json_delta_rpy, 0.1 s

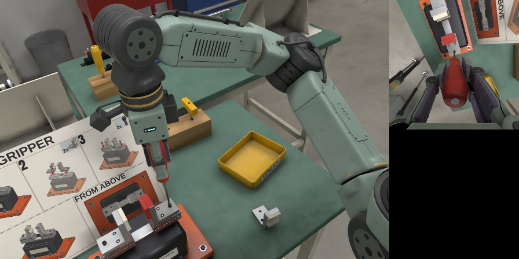R 581 196 292, 0 0 -100, 88 -47 0, 26. Base. Camera 247 363 697, 59 -45 -67, -66 -75 -8

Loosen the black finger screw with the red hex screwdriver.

{"arm": {"position": {"x": 0.1, "y": 0.1, "z": -0.7}, "rotation": {"roll": 0.0, "pitch": 0.0, "yaw": -7.5}, "grip": 0.14}}
